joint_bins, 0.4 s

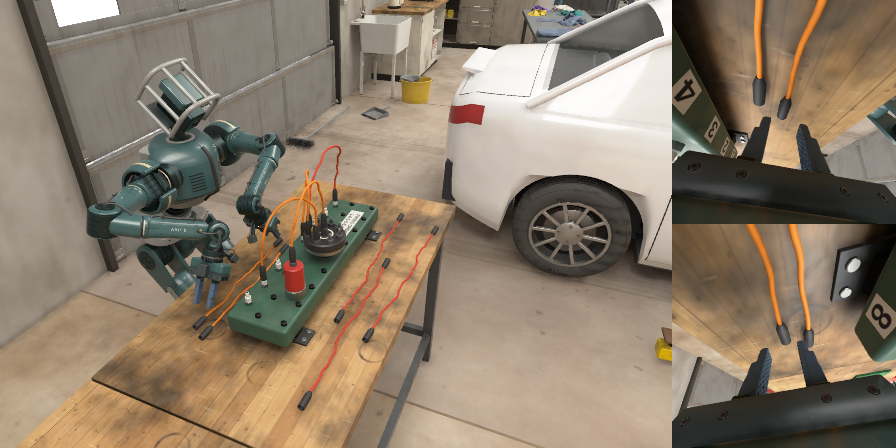R joints 121 65 -131 111 74 -97 -48, 415 -442 66, 0 -54 -84, 100 1 0, 36. L joints 103 -18 -109 65 105 -107 -13, 411 -51 67, 0 55 -84, -100 1 1, 36. Torso joints 338. Base. Camera 1232 -1253 990, -36 77 -53, 91 42 -2

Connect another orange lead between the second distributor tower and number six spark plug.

92 145 153 119 111 140 113 83 117 142 120 147 120 147 136 82 128 128 128 128
